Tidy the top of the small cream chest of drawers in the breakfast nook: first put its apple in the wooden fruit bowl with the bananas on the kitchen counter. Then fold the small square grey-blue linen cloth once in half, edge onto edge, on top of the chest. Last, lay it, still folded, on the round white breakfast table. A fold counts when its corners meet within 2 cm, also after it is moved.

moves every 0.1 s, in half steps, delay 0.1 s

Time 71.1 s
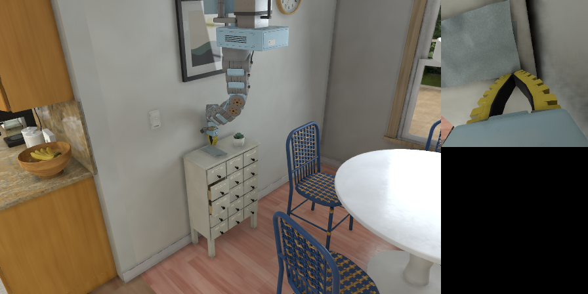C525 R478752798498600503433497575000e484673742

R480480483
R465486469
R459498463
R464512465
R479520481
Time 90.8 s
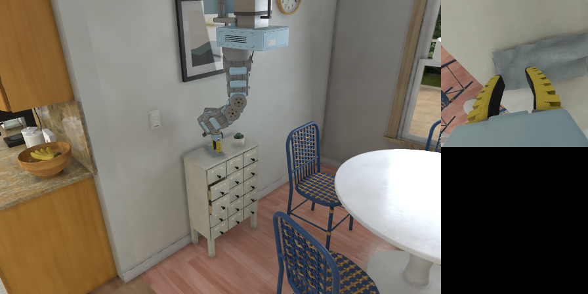C525 R486747762500600500458500591045e473671708

R500534500
R502522499
R501512497
R501512497
hold
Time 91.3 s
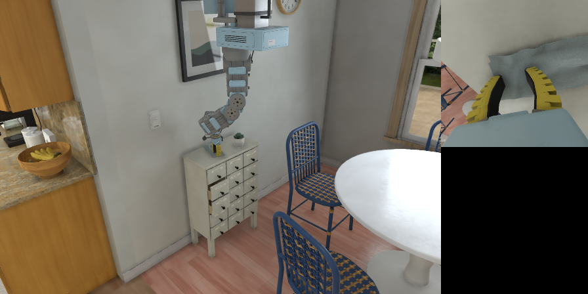C525 R486754762500600500458500591045e474674708

hold
R501512497500500500490
R501512497500500500490
R501512497502500499490
R503512495500500500490
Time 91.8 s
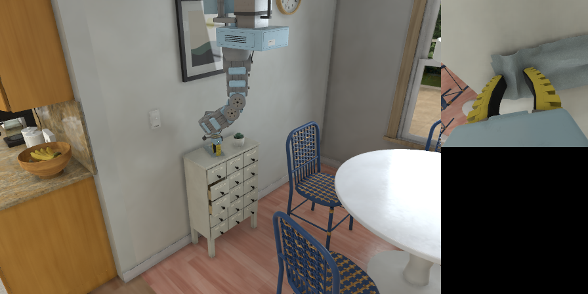C525 R486754762500600500459500591035e474675708

R503510495500500500490
R501510497500500500490
R501510497499500498490
R501508497499500498490
R503508495500500500490
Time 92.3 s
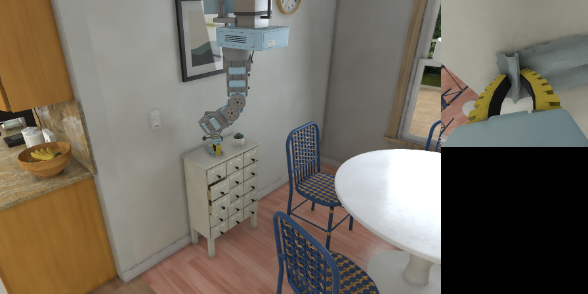C525 R486754762500600500459500591016e474675708

R501508497500500500493
R501508497500500500494
hold
hold
hold
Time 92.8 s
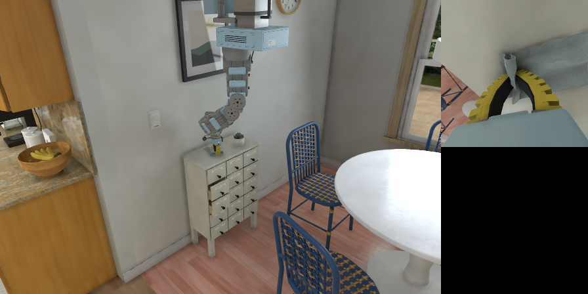C525 R486755762500600500459500591004e474675708

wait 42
R501504497
R501500497
R500494500
R501484502
R499468504
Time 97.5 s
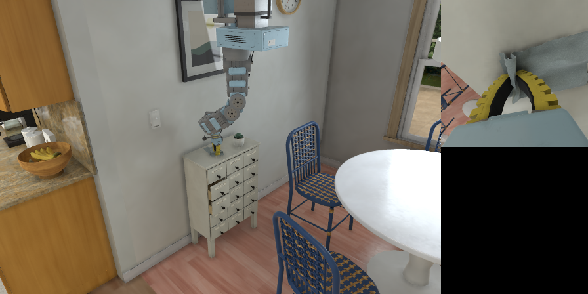C525 R486754762500600500459500591004e474675708

R497454505
R495454506
R497466503
R498480501
R500492500
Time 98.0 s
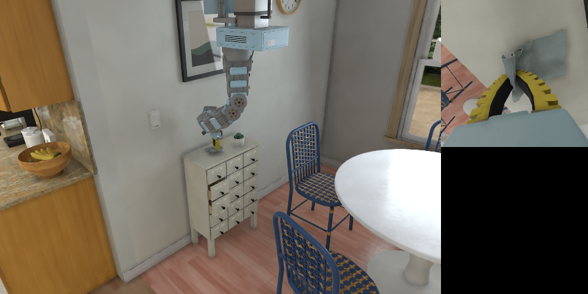C525 R485744763500600501459499591004e472670708

hold
hold
hold
R499490498e494488500
R501478497
R501462496
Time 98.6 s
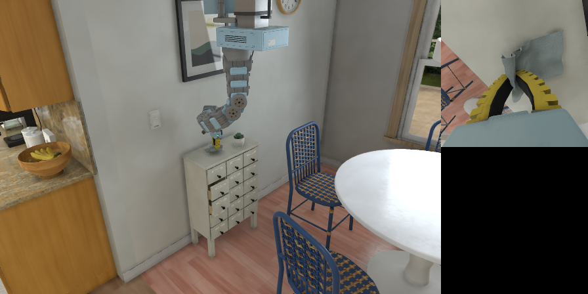C525 R485742763500600500459500591004e471668708

R504444492
R504426492
R506416494498498501500e486462502
R516410499499490498500e480450517
R527414504497480499500e480442529
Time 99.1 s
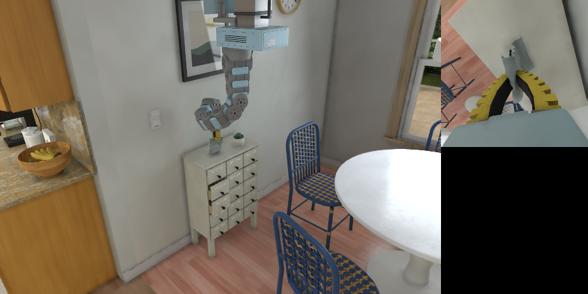C525 R487724761499600501458499591004e469660707

R538418515497470499500e492450547
R553426521497460499500e501456556
R564438522499454498500e509458560
R568454516497450499500e514458558
R571470511497448499500e523466553
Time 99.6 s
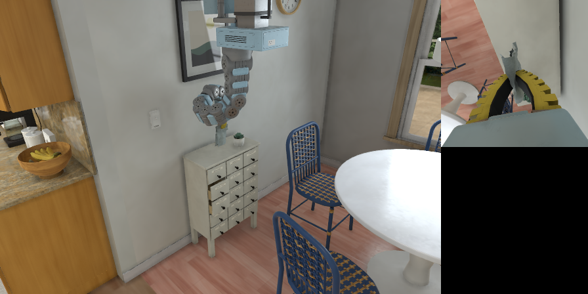C525 R498703765500600501432499573004e467646718

R568480508499450498500e527478544
R561490500499458498500e527492533
R550498499499466498500e525498526
R534500500500476500500
R520500498500486500500
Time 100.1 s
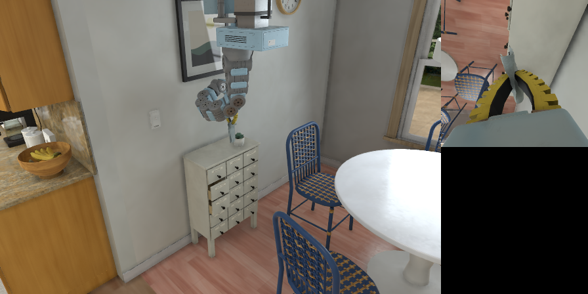C525 R515698767500600500408500538004e473641729

R510500499499494498500
hold
hold
hold
hold
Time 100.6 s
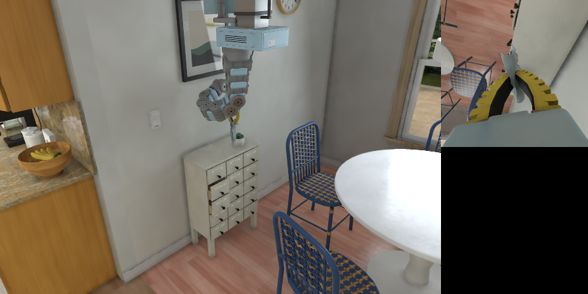C525 R518698766500600500405500532004e475642730

hold
hold
hold
B500500498
B500499494
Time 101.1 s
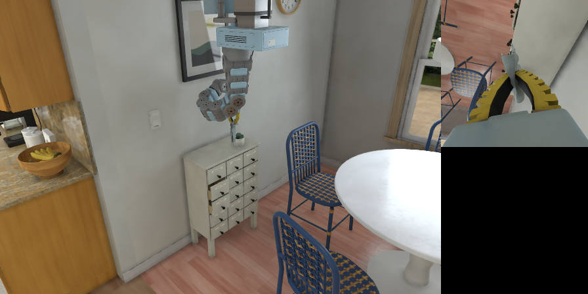C525 R518698766500600500405500532004e475642730

B500496487
B500494480
B500492473
B500490466
B501488460
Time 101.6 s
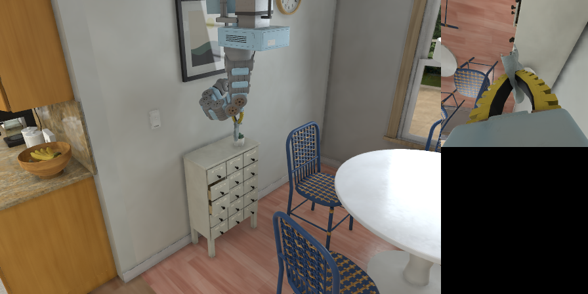C525 R526698769500600500408500538004e481642736

B501486454
B501484449
B503482444
B504480439
B505478434
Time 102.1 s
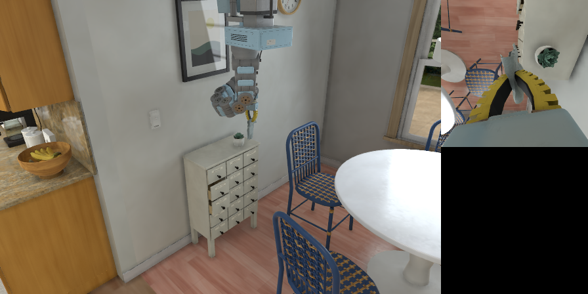C525 R553698775500600500416500554004e502642751

B507476430
B509475426
B511474424
B512474422
B514474420
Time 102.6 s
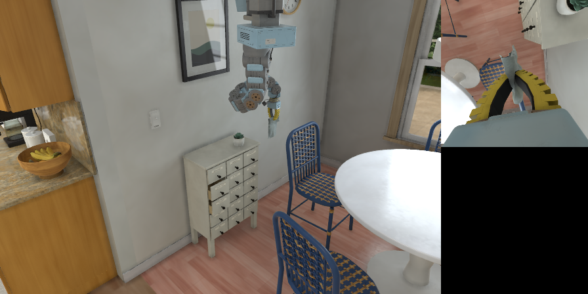C525 R593698779500600500434500575004e538642769

B517474418
B519475418
B520476418
B521478419
B522480420
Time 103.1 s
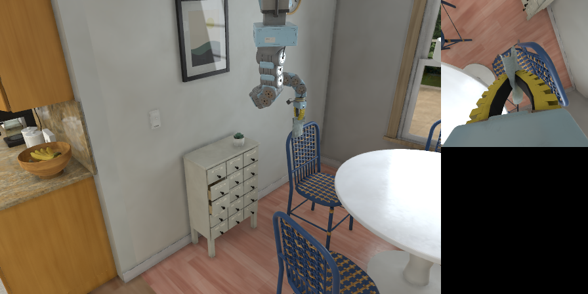C525 R637698774500600500461500592004e581642782

B522481422
B523484424
B523487426
B521488430
B520490434
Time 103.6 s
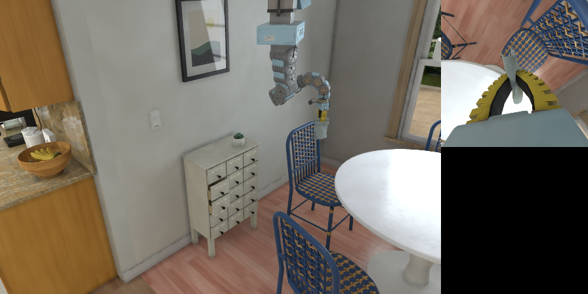C525 R672698761500600500490500600004e621642785

B519492438
B518494443
B516496449
B514496454
B512497460
